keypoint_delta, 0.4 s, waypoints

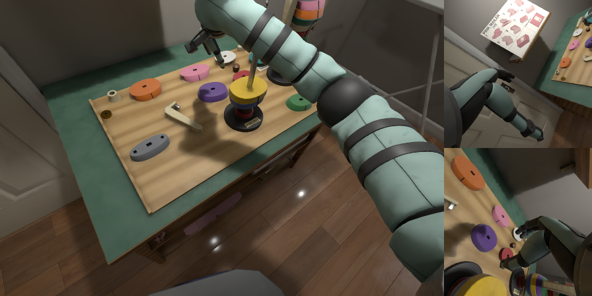R 2 319 518, 31 94 14, -44 1 90, 60, tips 13 3 105, 18 75 106, 3 76 105. L -437 45 127, -2 98 18, 15 18 -97, 81, tips 13 22 97, 18 -100 98, 3 -101 99. Base. Head -14 43. Camera 508, 5 82 56, 100 -6 0

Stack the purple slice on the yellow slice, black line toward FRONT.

R488614543519490500511496506t500500500i500500500m500500500 L500500500499499505501501496t500500500i500500500m500501501 B500500500
